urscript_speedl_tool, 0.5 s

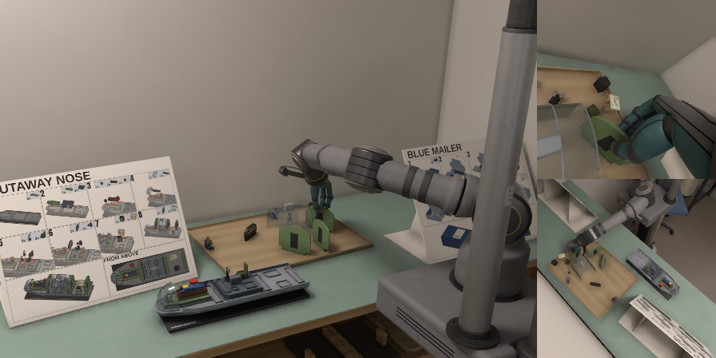R 158 641 1521, 0 100 0, 58 0 82, 14, tips 13 26 104, 17 53 105, 4 53 105. Base. Camera 710, 1 34 94, 100 -2 0

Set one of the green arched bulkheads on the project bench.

speedl(in_tool([0.000, 0.000, 0.002, 0.00, 0.00, 0.02]), a=5)
rq_move(255)
set_thumb([0.000, 0.010, 0.001])
set_index([0.000, -0.015, 0.001])
set_middle([0.000, -0.014, 0.000])
set_base([0.000, 0.000, 0.000])
